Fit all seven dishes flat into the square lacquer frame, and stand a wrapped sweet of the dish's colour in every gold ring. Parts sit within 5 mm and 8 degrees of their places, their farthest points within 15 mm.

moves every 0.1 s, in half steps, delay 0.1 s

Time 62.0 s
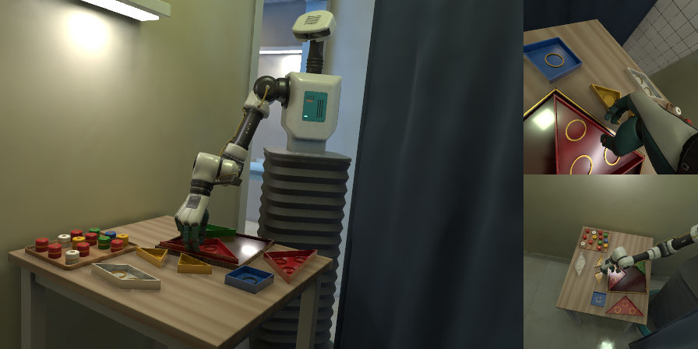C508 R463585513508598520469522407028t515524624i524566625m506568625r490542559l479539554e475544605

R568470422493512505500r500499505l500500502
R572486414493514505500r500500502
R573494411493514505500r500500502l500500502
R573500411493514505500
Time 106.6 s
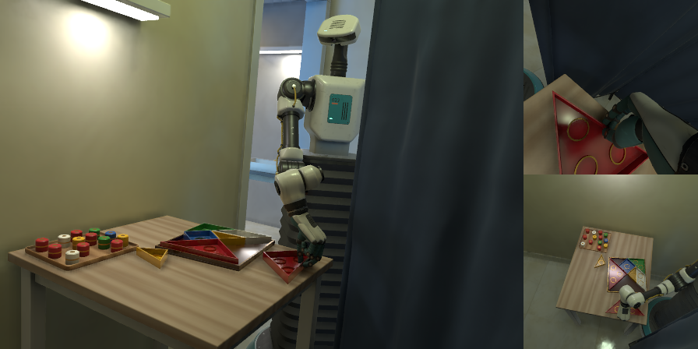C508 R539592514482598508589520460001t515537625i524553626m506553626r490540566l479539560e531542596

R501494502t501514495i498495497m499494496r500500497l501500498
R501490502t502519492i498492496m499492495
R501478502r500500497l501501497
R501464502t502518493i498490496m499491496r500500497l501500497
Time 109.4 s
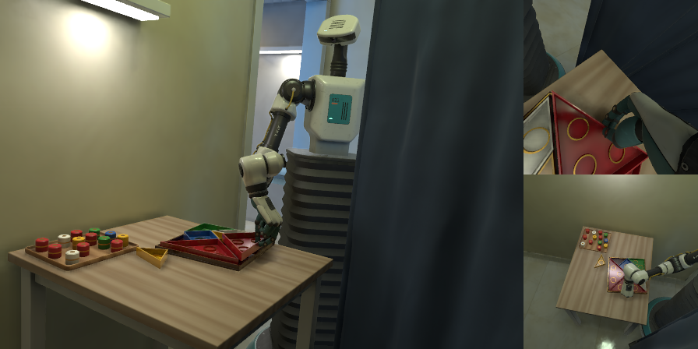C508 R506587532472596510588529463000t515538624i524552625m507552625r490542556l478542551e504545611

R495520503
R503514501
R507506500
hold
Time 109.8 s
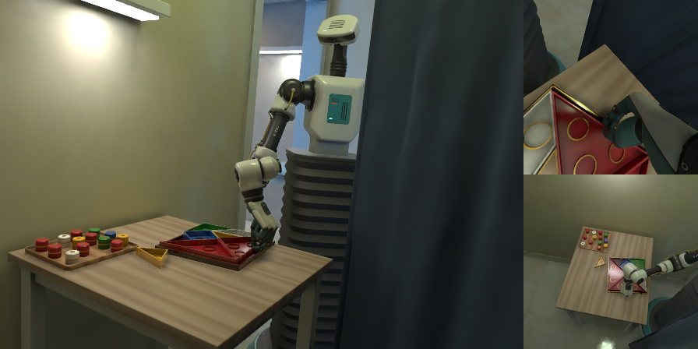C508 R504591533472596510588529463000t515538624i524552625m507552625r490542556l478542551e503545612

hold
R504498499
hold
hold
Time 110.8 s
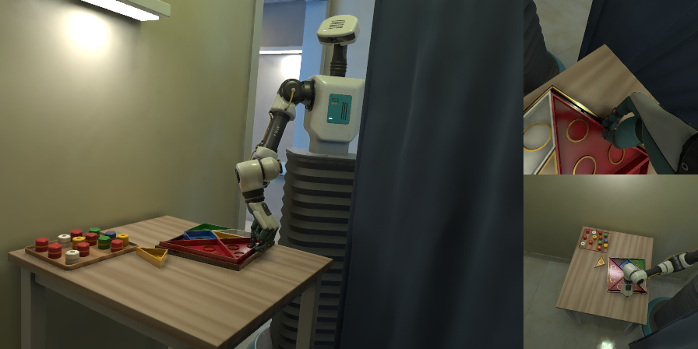C508 R505591533472596509588529463002t515534625i523550626m507552625r490542556l478542551e503545612

R500464500t500488499i501521499m500515501r500497503l501497503
R487446495499510498500t500492499i500515499m499511500r500499506l500499504
R473438489499522498500t500498500i500506500r500500504l500499503
R458450485498532497500r500500503l500501504
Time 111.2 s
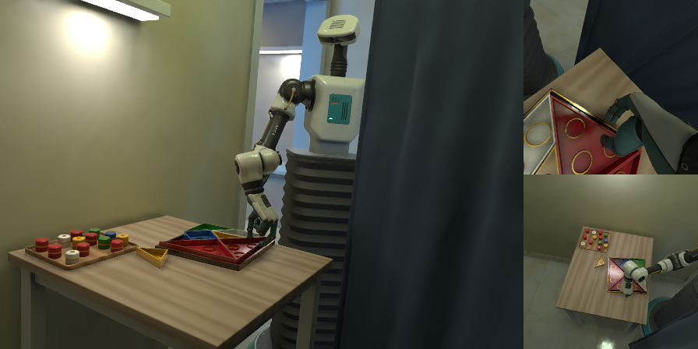C508 R503583532473596510587529459029t515524624i523569625m507567625r490540561l478540554e500544611

R451472482497536495500r500500502l501499504
R448488480497538495500r500500502l501499504
R449494479498540497500r500500502
R449496479498540497500r500500502
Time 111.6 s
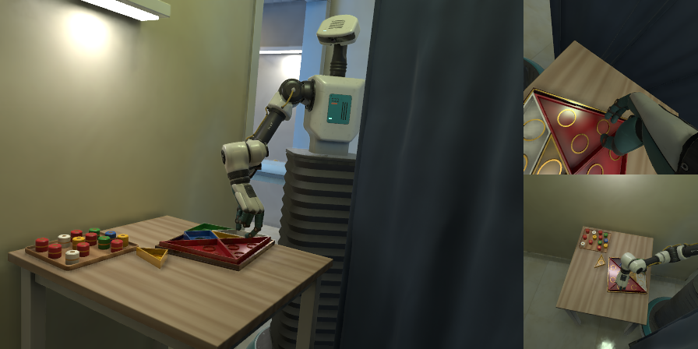C508 R491578527480597515571525435027t515526624i524568625m506568625r490540564l479539559e487538611

R450496481495538496500r500500502
R450496481495538496500
R449496482496538498500
R449496482496538498500
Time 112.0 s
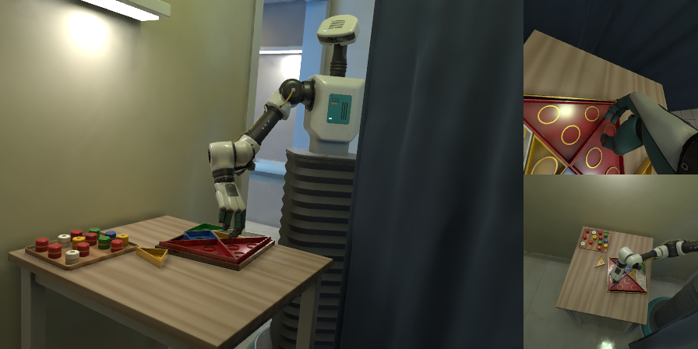C508 R482578524487598517554522418027t515526624i524568625m506568625r490540566l479539560e482535612

R450496481494538499500
R451498482494538499500
R450496481494540499500
R450496481494540499500
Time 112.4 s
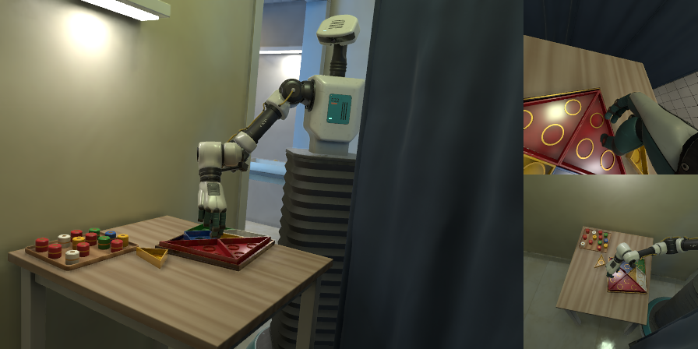C508 R471578520494598517529518406027t515526624i524568625m506568625r490540566l479539560e478532612

R450496481494538499500
R450496484493538500500
R450496484493538500500
R450496484494538502500
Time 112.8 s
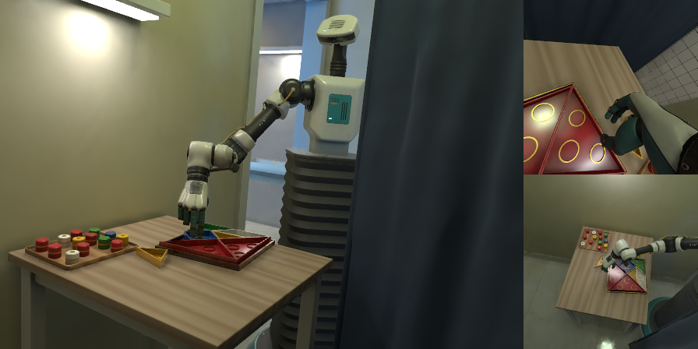C508 R461578515499599514501514401027t515526624i524568625m506568625r490540566l479539560e476530611

R450496481496540501500
R453496481496538501500
R451498482494538502500
R451496482495538503500
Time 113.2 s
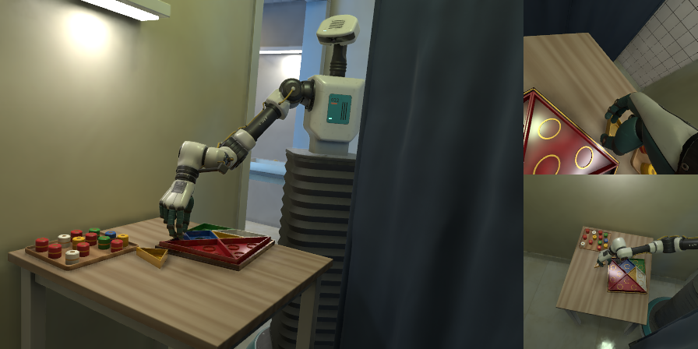C508 R450577511503599510474511404027t515526624i524568625m506568625r490540566l479539560e476529608

R451496482495540503500
R451496482495540503500
R453504484495538503500
R454518483495536503500
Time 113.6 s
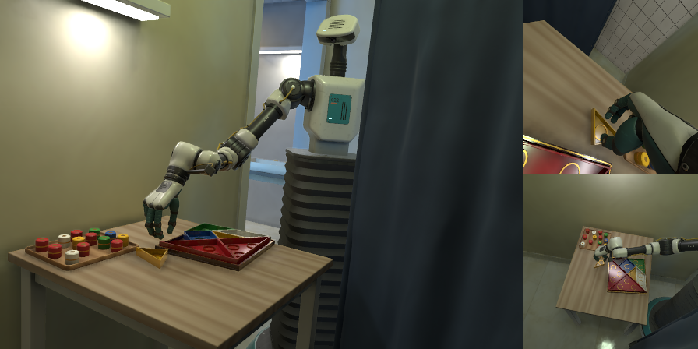C508 R438578506504600505444506417027t515526624i524568625m506568625r490540566l479539560e480528599

R461534486495532503500
R474540491498522504500
R488536496499512503500
R498520501
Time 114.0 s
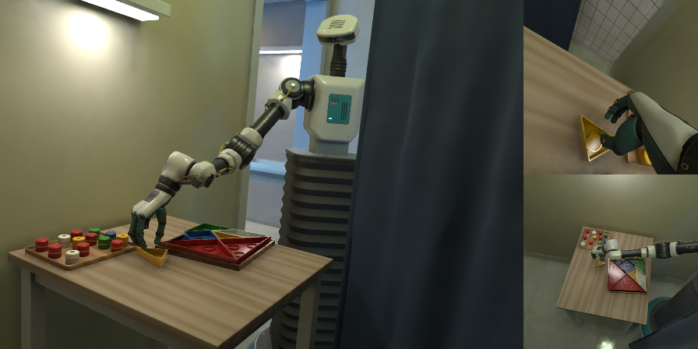C508 R431586504503600503431504428027t515526624i524568625m506568625r490540566l479539560e485526591

hold
R502496503
hold
hold
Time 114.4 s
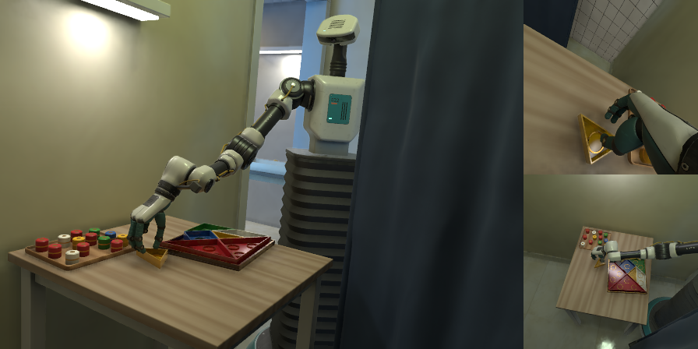C508 R431587504503600503431504428027t515526624i524568625m506568625r490540566l479539560e485526590

hold
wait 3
R503508505t500505500i500495500m500496500
R502520506
R502522506t500505500i500495500m500496500
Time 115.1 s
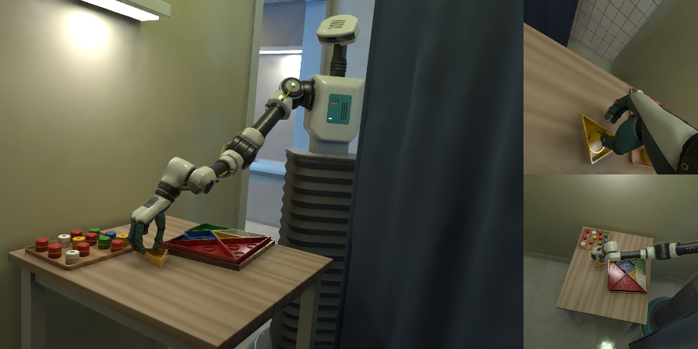C508 R431589504503600503431504428023t515528624i524566625m506566625r490540566l479539560e486526590

R502512503t500504500i500495500m500496500
R502504503t500504500i500495500m500496500
Rt500504500i500495500m500496500
R502496503t500504500i500495500m500495500
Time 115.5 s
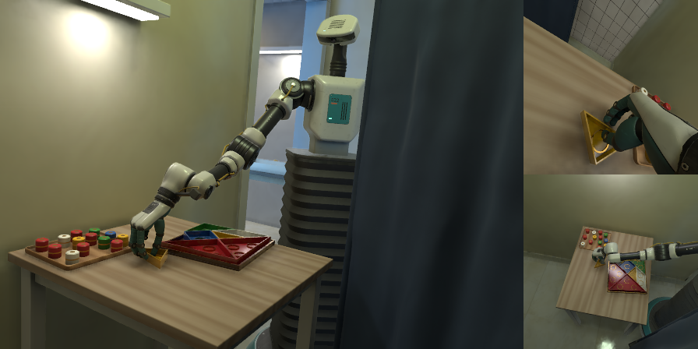C508 R431592504503600503431504428012t515533624i524559625m506561625r490540566l479539560e487526589

R502496503500502500500t500504500i500495500m500495500
Rt500504500i500494500m500495500
Rt500504500i500495500m500495500
Rt500505500m500495500
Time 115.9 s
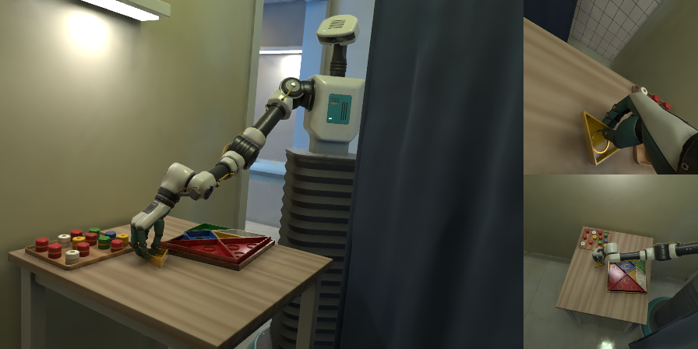C508 R431592504503600503430504429002t515537625i524554626m506555625r490540566l479539560e487526589

R502492503t500503499i499497499m500499500
R502482503t501508497i498495498m500498498r500500498l500500498
R502466503t501513495i498493497m499496497r500500497l501500497
R502448503m499495497
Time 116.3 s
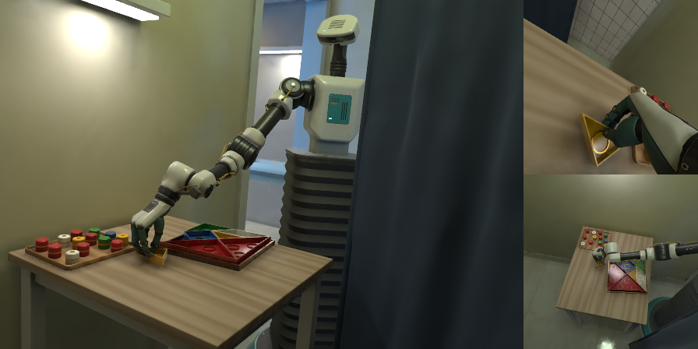C508 R431589504503600503430504429000t515539624i524552626m506554625r490540564l479539558e486526590

R503440505t502514495i499493497m499494497r500500497l501501497
R505442514500510500500r500500497
R505448525500520500500l500500498
R507466534500530500500r500500497l500500498
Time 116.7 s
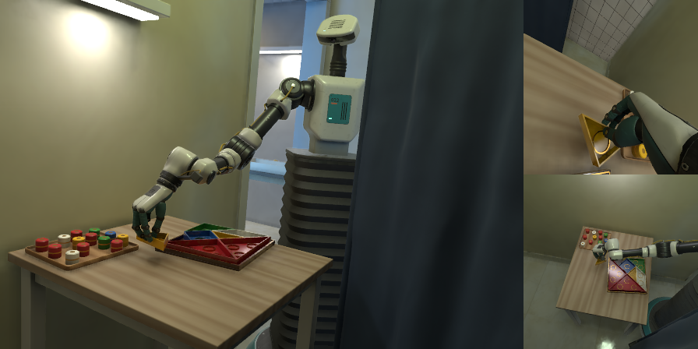C508 R432579507503600503425504434000t515539624i525551625m506554625r490540561l479540555e482527596

R507480542500534500500
R509492542500536500500r500501497l500501498
R509496542500536500500
R509498542500538500500
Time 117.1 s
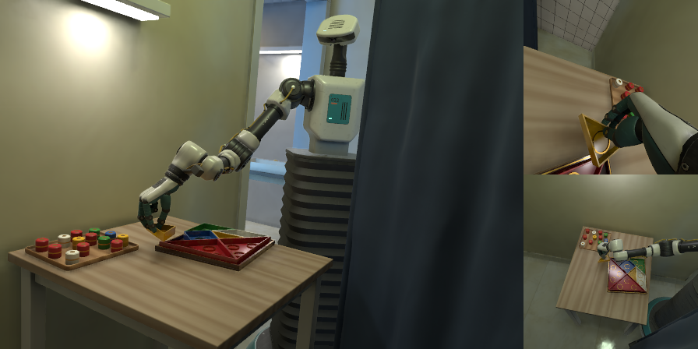C508 R433576514503600501412503452000t515539624i525551625m506554625r490540558l479540553e481530601

R508496543500538500500r499501499l500501499
R508496543502538499500
R509496542502536499500
R509496542500536500500r500502499l500501499
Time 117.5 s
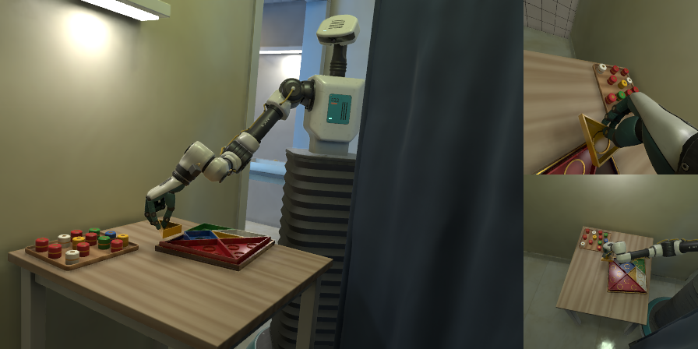C508 R434577523504600501403504478000t515539624i525551625m506554625r490541557l478541552e481532606

R509498542500536500500
R508498543502538499500
R509496542502538499500
R509496542500536500500
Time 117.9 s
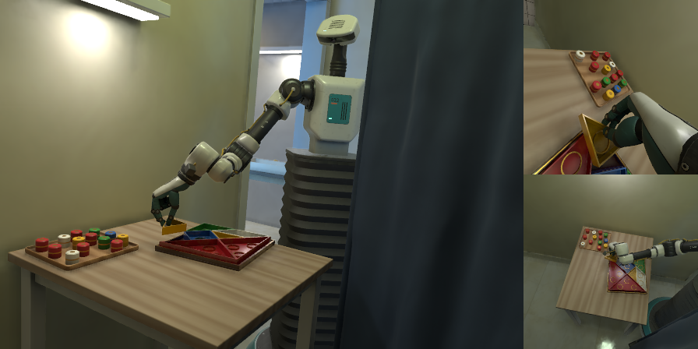C508 R436577531504600499400504505000t515539624i525551625m506554625r490543556l478542551e481533609

R509500542500536500500
R507506539500534500500
R507514534502530499500
R505520525502522499500
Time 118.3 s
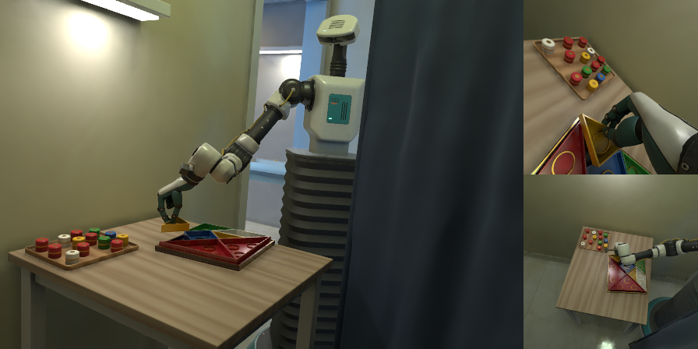C508 R437578539503600498405504530000t515539624i525551625m506554625r490543556l478542551e480534611

R506522515500514500500
R504514509500508500500
hold
hold
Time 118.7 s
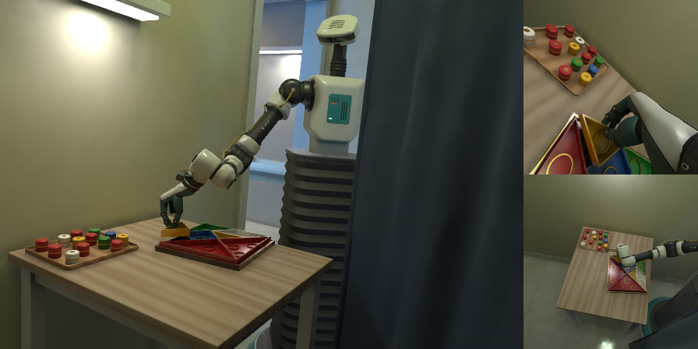C508 R438582542504600498408504539000t515539624i525551625m506554625r490543556l478542551e482535612

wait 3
R502496499
hold
R502498499
hold
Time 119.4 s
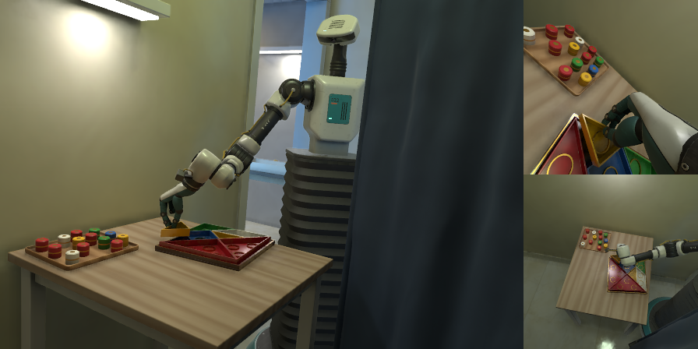C508 R437582542504600498408504539000t515539624i525551625m506554625r490543556l478542551e482535612

hold
hold
R501498502501504497500
R500500500501510497500
R501502497501514497500
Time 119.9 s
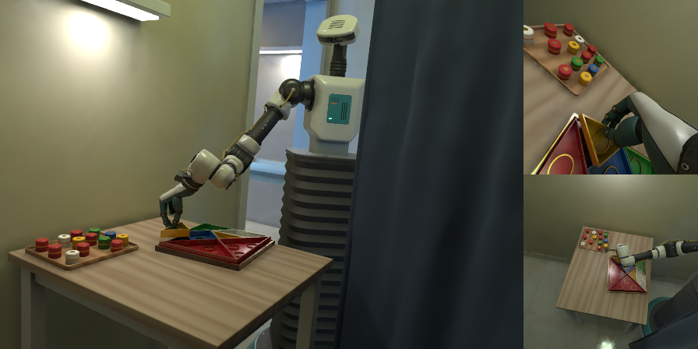C508 R437583542505600498409505540000t515539624i525551625m506554625r490543556l478542551e482535611

R502504499502514496500
R502510499501508497500
R503516501
R508514502
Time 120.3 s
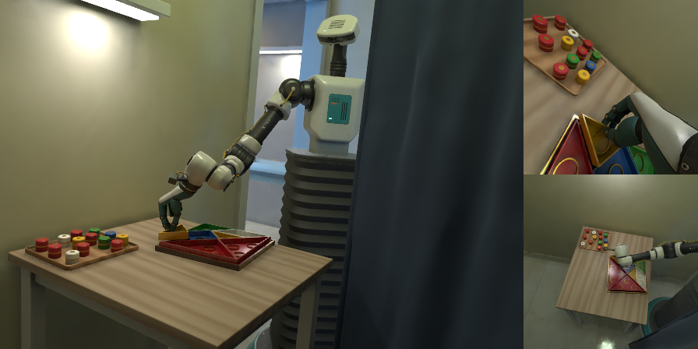C508 R437585542507600499412507547000t515539624i525551625m506554625r490543556l478542551e483534607

R514508503
R514514503t503514495i497492497m500494497
R508520502
R501516502
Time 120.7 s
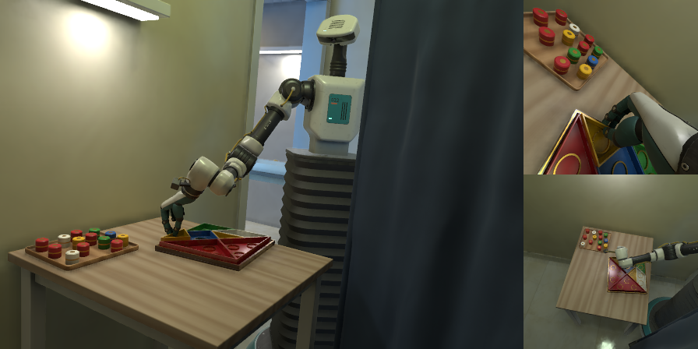C508 R439589542506600498412506547000t515539624i524552625m506554625r490543556l478542551e485536608

R498506501
hold
R500498500
hold
hold
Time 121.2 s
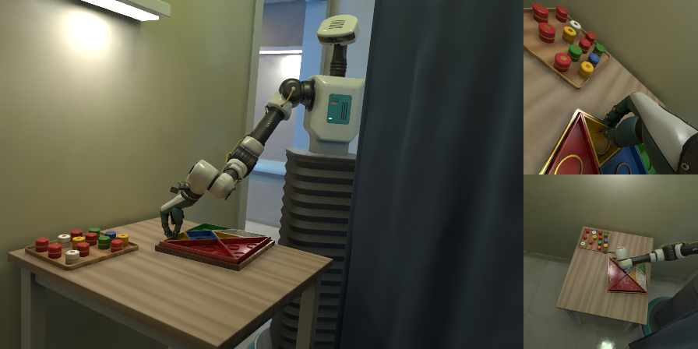C508 R439591542506600498412506547000t515539624i524551625m506553625r490543556l478542551e486536607

hold
R503496501t501507498i499497499m500497499
Rt501500500i500499500m500499500
Rt500498500i500502500m500502500
R501494502t500496500i500505500m500504500
R501480502t500490499i501513500m500511499r500499502l500499501
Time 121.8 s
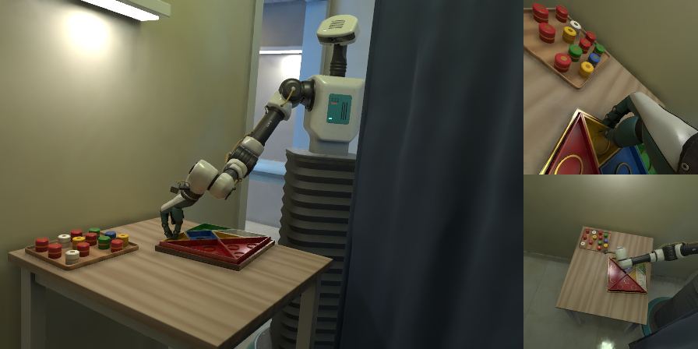C508 R439591542507600498412507547002t515537625i524552626m506555625r490543556l478542551e486536607

R498462501t500479500i501527500m500522500r500497503l501498504
R487440499501492502500t500482500i500521500r500499505l500499503
R472428498501482502500t500489500i499512499r500499503l501498505
R451440495501472504500r500500502l500500503
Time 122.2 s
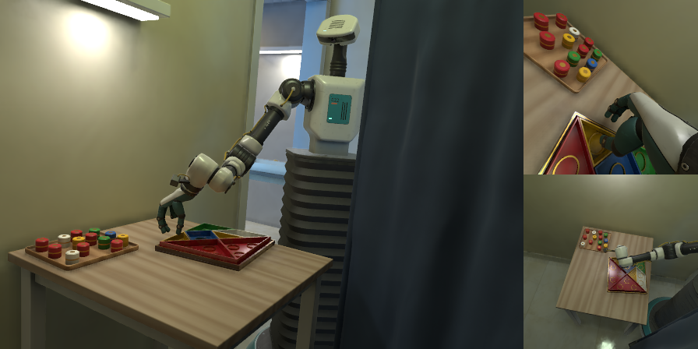C508 R438584541506600499411506546040t515520625i525575626m506574625r490541559l478541554e483535608

R438466494500466507500r500500502l500500503
R437484493500464507500r500500502l500500502
R442492494499466506500r500500502
R456496496499474506500r500500502
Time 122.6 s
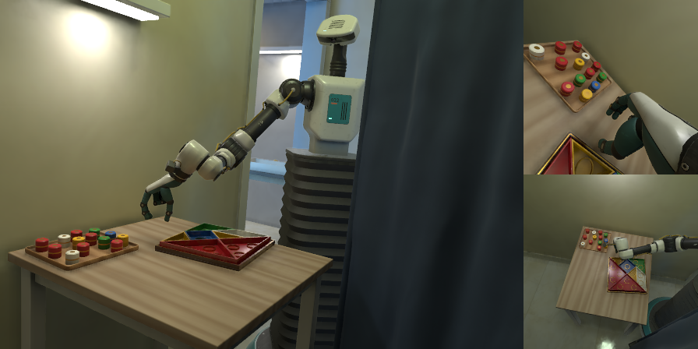C508 R424576540502600500402502521046t515516624i524577625m506577625r490541563l478540558e473528613

R473496499499482503500r500500502l501500501
R488496501r500500502
hold
Rr500499501l500499501
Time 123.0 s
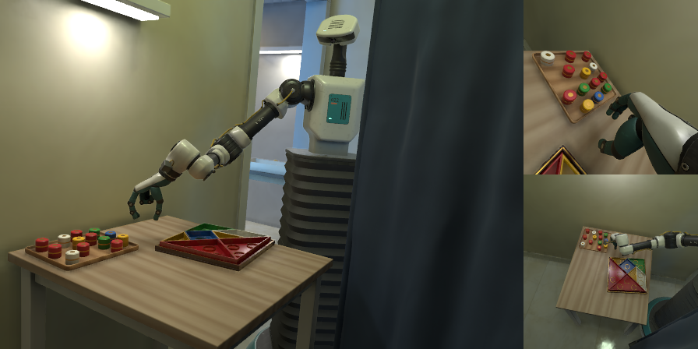C508 R418576540501600500400501510046t515516624i524577625m506577625r490541565l479540559e471527614

hold
hold
B501494500
B503483500
R497500499 B505472500
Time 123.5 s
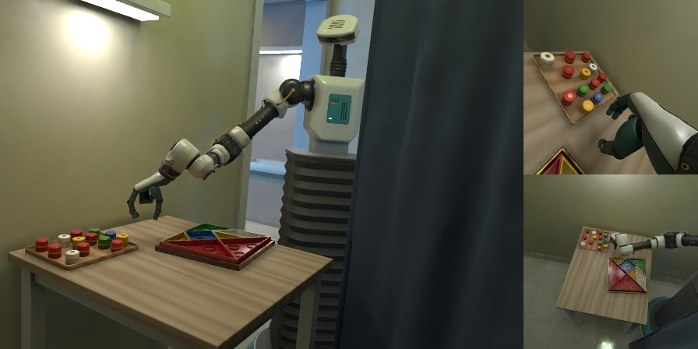C508 R417575539500600500401500510046t515516624i524577625m506577625r490540566l478539560e470527614

R492504498500500500500 B507463500
B508456501
B508454501
B508457501
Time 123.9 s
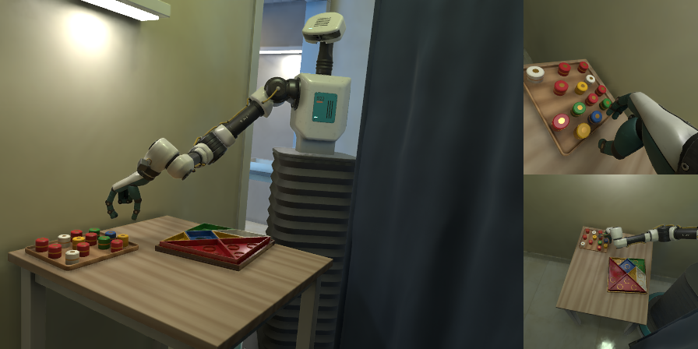C508 R400576535500600500401500510046t515516624i524577625m506577625r490540566l478539560e456527610

B507462500
R511490502 B505469500
B503480500
hold
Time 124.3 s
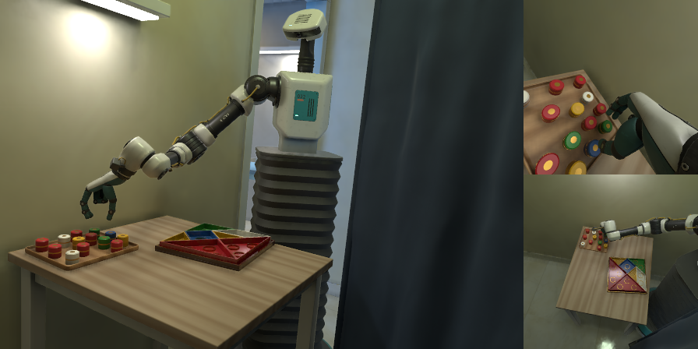C508 R385576530500600500401500510046t515516624i524577625m506577625r490540566l478539560e439527606

hold
hold
R494496502500496500500 B500499500
R476502500500490500500
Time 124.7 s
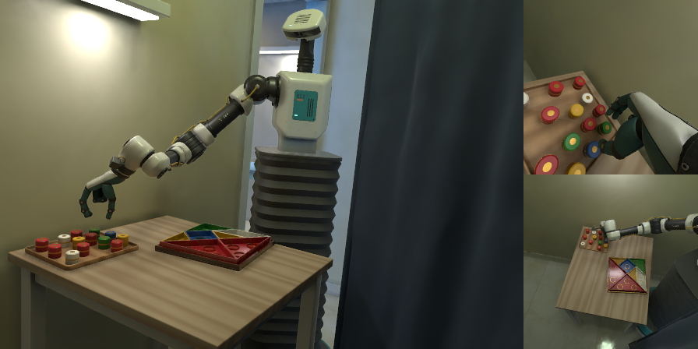C508 R386575531500600500400500510046t515516624i524577625m506577625r490540566l478539560e438527606

R459504497500482500500
R453506496500476500500
R453510496500474500500
R456520496498474501500
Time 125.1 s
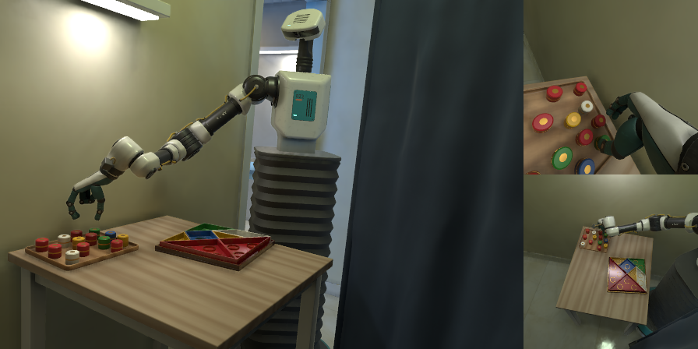C508 R375578529500600500400500493046t515516624i524577625m506577625r490540566l478539560e434524606

R467526498498480501500
R483526500498490501500
R496516501498496501500
hold
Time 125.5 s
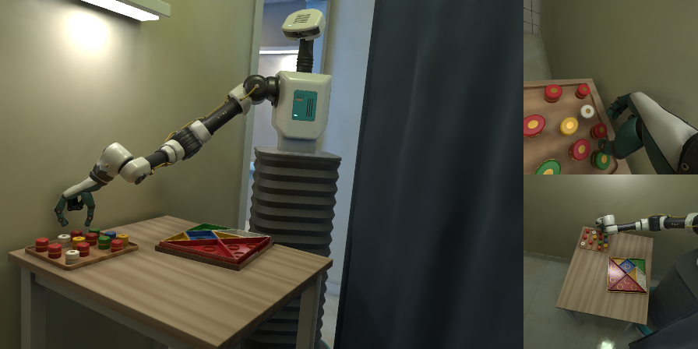C508 R370583529500600500401500484046t515516624i524577625m506577625r490540566l478539560e434524605

R503498501
hold
hold
hold
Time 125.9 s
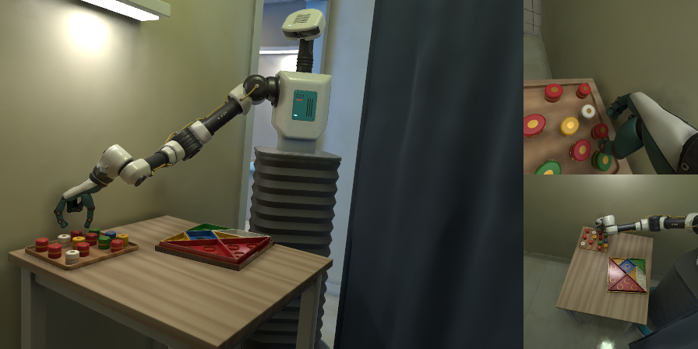C508 R370584529500600499401500484046t515516624i524577625m506577625r490540566l478539560e435524604

R506512501503500501500t500505500i500496500m500495500
R510528500
R510528500t500505500i500496500m500495500
R506514501t500504500i500496500m500495500
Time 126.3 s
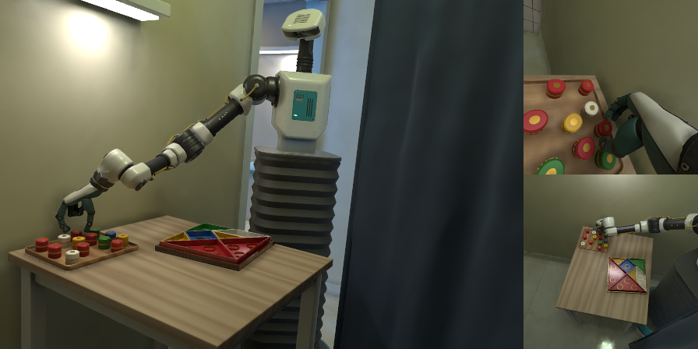C508 R371588529500600501401500483038t515520624i524574625m506573625r490540566l478539560e437525603

R501504502t500504500i500496500m500495500
Rt500504500i500496500m500495500
R503494501t500504500i500496500m500495500
R504488502t500504500i500496500m500495500
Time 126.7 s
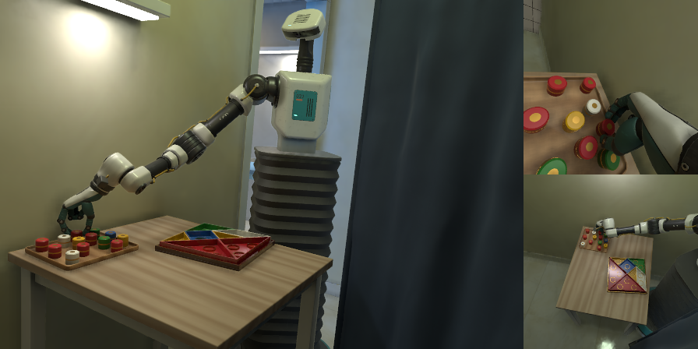C508 R371589529500600501401500484029t515524624i524569625m506568625r490540566l478539560e438526601

R504476502t500499500i500496500m500501500
R506460501i500496501m500501500
R521442498500496500500t500504499i500501500m500497499
R544432494500492500500t501510498i500499499m500495498r500501499l501501498
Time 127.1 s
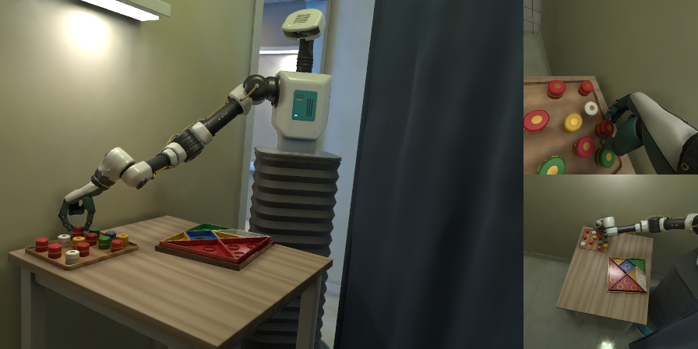C508 R372584529499600500401500483028t515523625i524565626m506567626r490540566l478539560e436525604

R576446491500486500500t501511498i499498499m500494498r500500497l501500497
R601466489502480499500t501509498i499497499m500496499r500500497l501500497
R613486488502476499500t499500501i500497500m500498501r500500502l500500501
R617494487501474497500t499498502i501497501m500498502
